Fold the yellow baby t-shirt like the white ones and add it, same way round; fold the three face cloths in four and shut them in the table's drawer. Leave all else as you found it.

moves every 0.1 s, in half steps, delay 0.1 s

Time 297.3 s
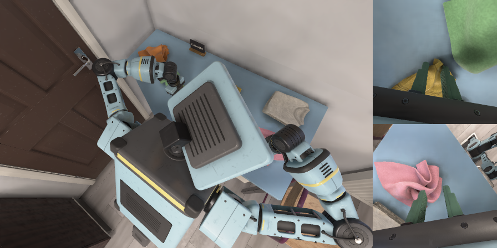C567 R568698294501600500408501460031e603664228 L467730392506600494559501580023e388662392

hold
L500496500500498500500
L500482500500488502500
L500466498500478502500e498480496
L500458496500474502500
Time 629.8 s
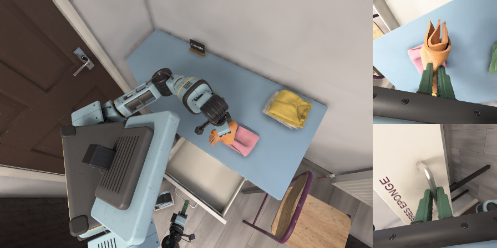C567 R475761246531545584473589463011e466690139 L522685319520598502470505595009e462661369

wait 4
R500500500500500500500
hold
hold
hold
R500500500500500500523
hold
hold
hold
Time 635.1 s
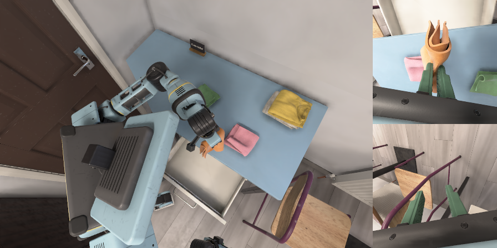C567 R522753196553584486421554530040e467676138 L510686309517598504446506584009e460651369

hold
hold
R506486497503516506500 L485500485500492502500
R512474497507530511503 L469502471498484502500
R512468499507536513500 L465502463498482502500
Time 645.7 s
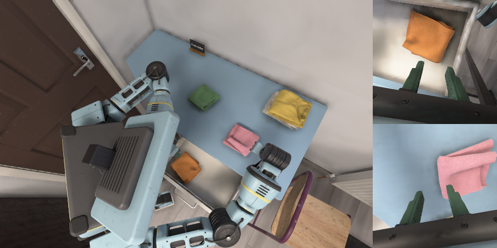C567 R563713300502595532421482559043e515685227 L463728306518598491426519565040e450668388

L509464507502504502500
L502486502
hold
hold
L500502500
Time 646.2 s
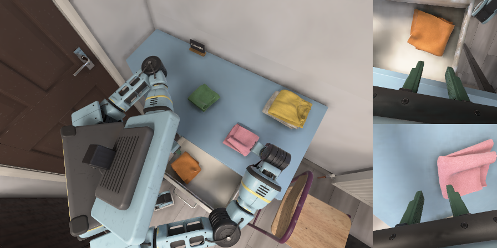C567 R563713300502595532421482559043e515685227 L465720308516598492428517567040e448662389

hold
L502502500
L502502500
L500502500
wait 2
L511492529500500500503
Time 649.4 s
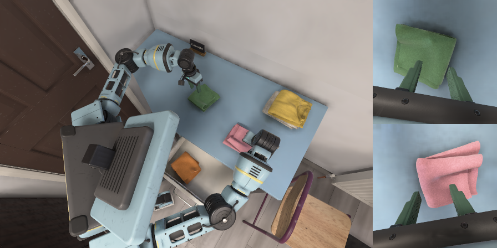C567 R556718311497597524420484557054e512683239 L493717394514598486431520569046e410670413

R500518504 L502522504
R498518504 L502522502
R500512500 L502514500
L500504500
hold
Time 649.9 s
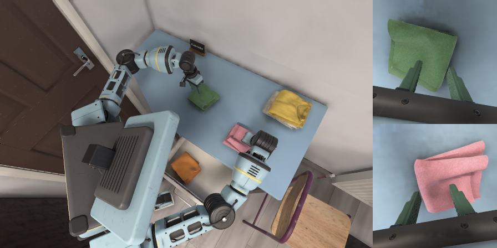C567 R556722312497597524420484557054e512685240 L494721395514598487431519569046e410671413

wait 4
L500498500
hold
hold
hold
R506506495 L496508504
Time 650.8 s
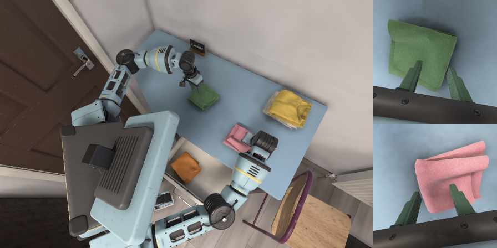C567 R556722312497597524420484557054e512685240 L494721395514598487431519569046e410671413

R513512491 L493516509
R511516493 L495520507
R504516498 L498520502
R500518500 L498520502
R502518500 L498520502
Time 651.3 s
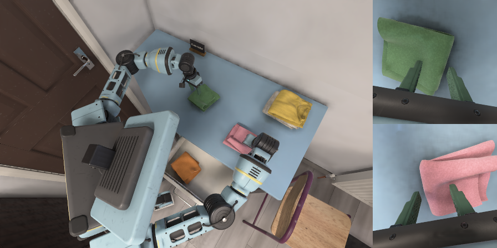C567 R558725311497597524420483557054e511686239 L493725396514598487431519569046e409673413

R502520500 L500522500
R500522500 L500520500
L500512500
R500504500
R500500500
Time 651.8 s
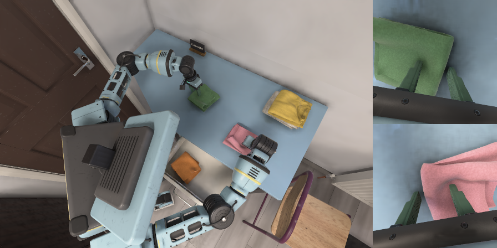C567 R558730311497597524420484557054e511689239 L493730396514598487431519569046e409675413

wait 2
R500504500 L502504500
R500506500 L502508498
R500506502 L502508498
L502508498
R500504502 L502510500
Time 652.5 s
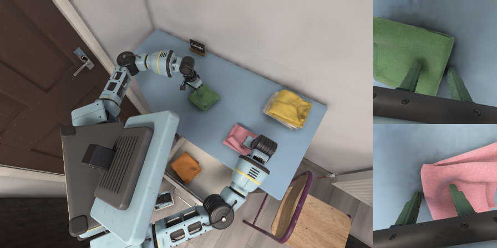C567 R558730311497597524420483557054e511689239 L493731396514598487431520569046e409675413

R500506502 L500510500
hold
R500506500 L500506500
hold
hold
hold
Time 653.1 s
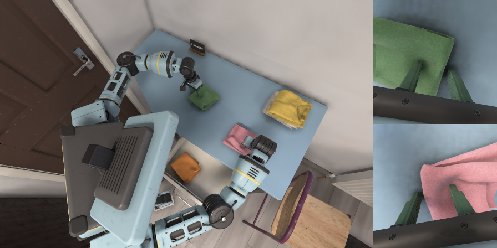C567 R558731311497597524420483557054e511690239 L493732396515598486431520569046e409676413

R498506502498500500496 L502506498500500502496
R496508504 L504508496
R495506507500500500496 L506508495500500502496
R493506507500500500496 L506506495
R495508507498500500496 L506508495500500502496
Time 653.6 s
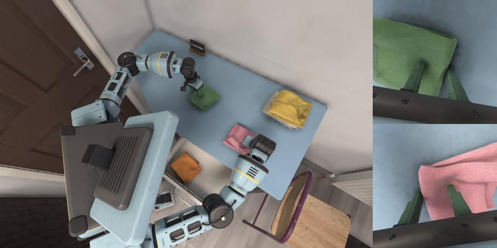C567 R557731312497597525420483557045e511690240 L494732395514598486431520569038e410676413

R495508507498500498496 L506508495
R494508505500500498496 L504508496500500502496
R494508505500500500496 L504508496
R494510505498500500496 L504510498500500502496
R494510505498500500496 L504508498
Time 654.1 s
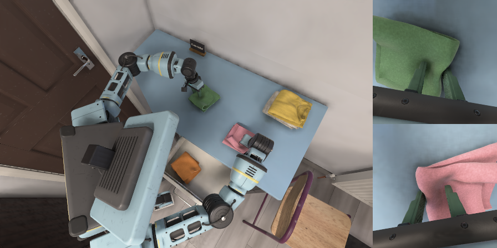C567 R556731313497597525420483557035e511690240 L495732394514598486431520569027e411676412

R496508504498500500496 L502508498500500502496
R496510504498500500496 L504510496
R496510502500500500496 L504510498502500502496
R498510502500500500496
R498510502498500500496 L502510498500502502496
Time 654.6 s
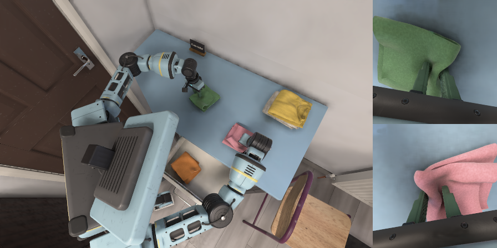C567 R555731314498597525420483557026e511691240 L496732393514598487430520569021e412676412

R498510502498500500496
R500510500498500500496 L500510498500500502496
hold
R502512500498500500496 L500510500500500502496
hold
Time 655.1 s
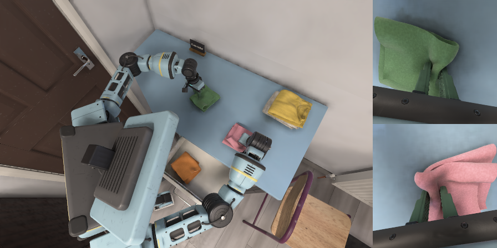C567 R554731314497597524420484557019e510691240 L496731393514598487431520569015e412676412

R502512500500500500496 L500512500500500502496
R502510498
R502512498498500500496 L500510502
hold
L500512500500500502496
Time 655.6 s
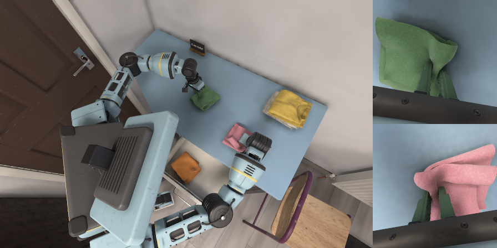C567 R554730314497597525419483557015e510691240 L496731393514598486430520569013e412676412

L500510500
R504510498498502500496
R502512498
R502512500498500500506 L500512502500500502497
hold
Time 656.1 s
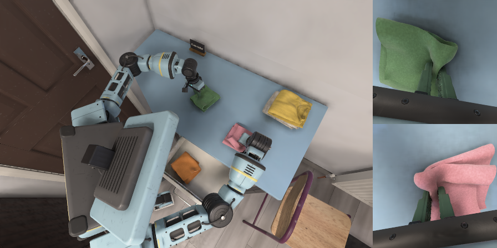C567 R554730314497597524420483557014e510691240 L496731393514598486430520569011e412676412

L500510502
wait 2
R502510498 L500512500500500502497
hold
R504512498500500498506
hold
R502510498498502500500
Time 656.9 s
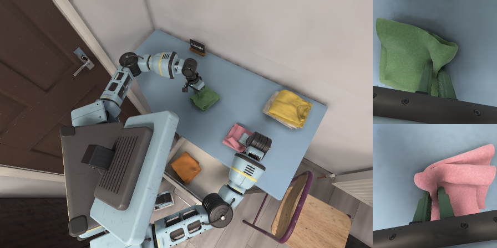C567 R554730314498597525419484557014e510691240 L496731393514598486430520569011e412676412

hold
hold
hold
R500500500498500498500 L502498500502500502500
R498490502498502498500 L502486500504500504500
R496480502498502496506 L504476498504500504497
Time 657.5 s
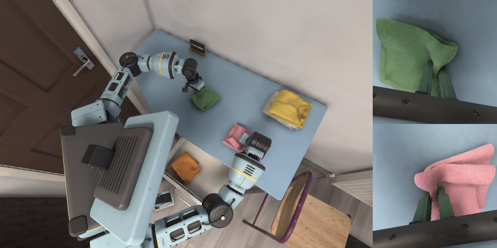C567 R554730314498597524420484557013e511691240 L496731393514598487430519569011e413675412

R494472503498502496506 L506468495504500504500
R490464503498502496506 L507462493506500503500
R489460507498502496500 L509458491506500503500
R489456507498502496506 L509454489504500504500
R485452507498500496500 L511450487504500504500
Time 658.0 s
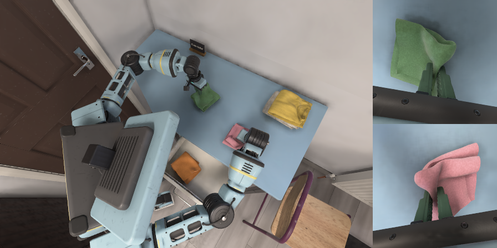C567 R552722315502598522420488559011e511687240 L498722391511599492430513570009e416672411

R483446508497500494500 L515446483507498505500
R481444508497500494500 L514444481507498505500
R482446506497500494500 L512446481507498505500e531468485
R482452506498500496500 L507452483505498506500e525468484
R482458502 L503458486504498504500
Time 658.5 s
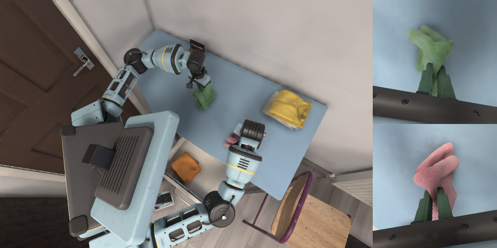C567 R547708317507598520420494560010e511681242 L501708387507600497429507570009e424665407

R480462496498500500500 L499464486
R477466490 L496464482
R475468484e508480479 L492466481
R474470478e511474469 L490468479502500502500
R472470474498500502500e511470467 L488468477
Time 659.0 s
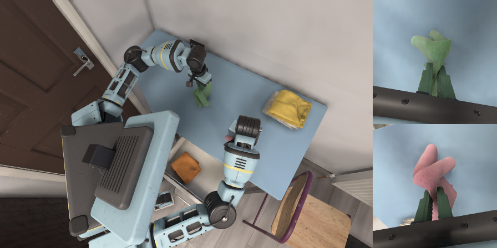C567 R542698316508598519420495560010e512676240 L501697383505600499428504569009e426660405

R467472471e509476463 L488472475
R465474467498500502500e508476459 L486474473500498500500
R463476463e510466451 L481476472
R462482457498500502500e507466445 L479480470e496488498
R462484453498500502500e505464441 L477482470502500502500
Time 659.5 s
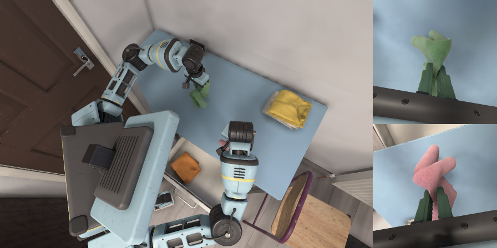C567 R533690307507598518420495560010e515669229 L497690376505600500427504569009e426657404

R464486455e501462444 L479484470e498486498
R477496470498500502500e501476462 L486496481
Re499490488 L495496494500498500500
hold
R500500502
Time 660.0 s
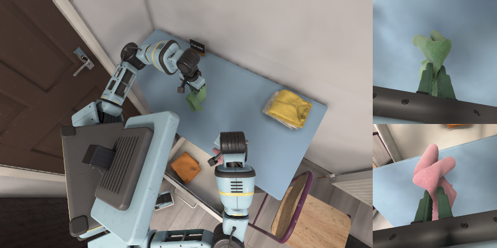C567 R526688298506598516420495560010e515662218 L493687370504600501427502568009e426654404

hold
hold
hold
hold
hold
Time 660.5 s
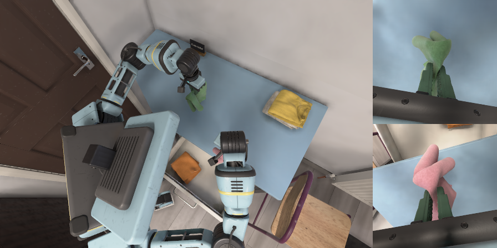C567 R526688299506598516420495560010e515662218 L493687370504600501427503568009e426654404

hold
hold
hold
hold
hold
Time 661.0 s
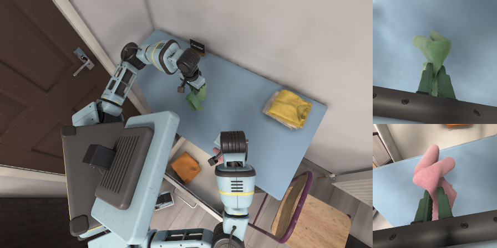C567 R526688299506598516420495560010e515662218 L493687370504600501427503568009e426654404

hold
hold
hold
R476502474e499498470
R453502448500500502500e499490440
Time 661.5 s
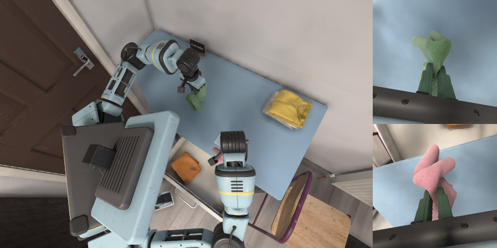C567 R526688299506598516420495560010e515662218 L493687370504600501427503568009e426654404

R444504437e496488432
R447506440498500504500
R449512448498500504500
R454512452498500504500
R458514458498500504500
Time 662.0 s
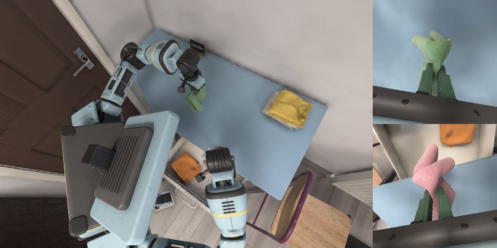C567 R513689284505599516420494560010e515661203 L493687370504600501427503568009e426654404

R465514463500500504500
R471516472500500504500
R480518480498500504500
R485524489
R487532493500500504500
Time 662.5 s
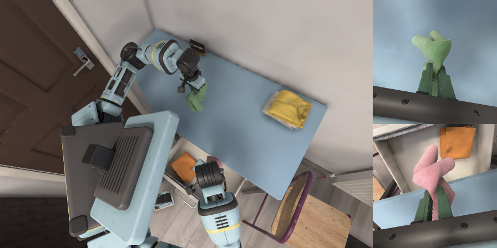C567 R504694275502599516420492560010e514664194 L493687370504600501427503568009e426654404

R490542495
R490552495502500504500e497522484
R492560495
R492566497
R492568497500500504500
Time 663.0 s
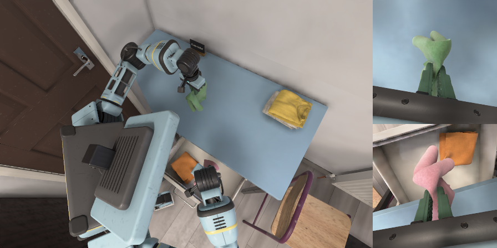C567 R501706274499599517421489560010e513671191 L493687370504600501427503568009e426654404

R494570497
R496566498502500504500
R498564498
R502558496
R505556493502500502500
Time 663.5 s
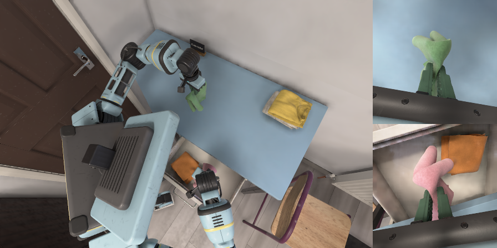C567 R499724273496598517421486560010e512681188 L493687370504600501427503568009e426654404

R511554491
R517550488502500502500
R521544486502500504500
R522540482502500504500
R526538480502500504500
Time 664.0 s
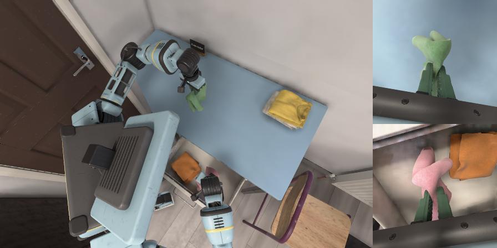C567 R503738270494598519421484559010e509688183 L493687370504600501427503568009e426654404

R528536477502500504500
R530536477504500504500
R530534477
R528532477502500504500
R526532480502500504500
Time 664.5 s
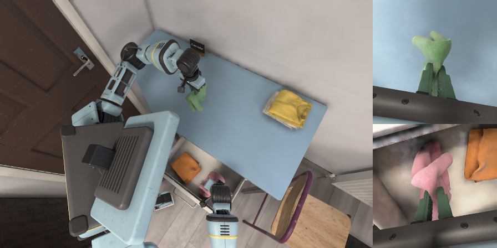C567 R510748265491597521422480559010e505692176 L493687370504600501427503568009e426654404

R524530482502500504500
R523528484502500502500
R521526484502500502500
R519524486502500502500
R515520489502500502500
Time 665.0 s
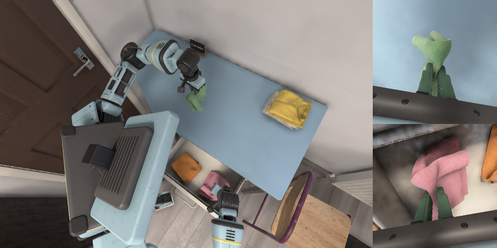C567 R517756260488597523422476558010e503695173 L493687370504600501427503568009e426654404

R511518489502500502500
R507510493
hold
R500500500
hold
